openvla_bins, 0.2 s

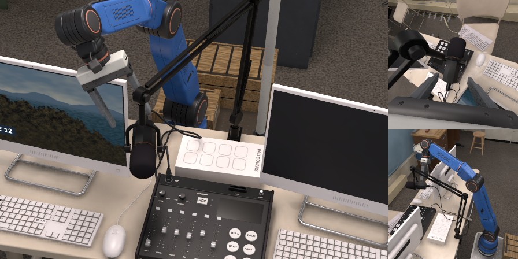R -169 -38 1690, 40 77 49, -92 36 18, 90. Camera 1470, 2 -75 -66

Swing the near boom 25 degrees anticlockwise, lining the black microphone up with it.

135 151 133 143 143 113 179
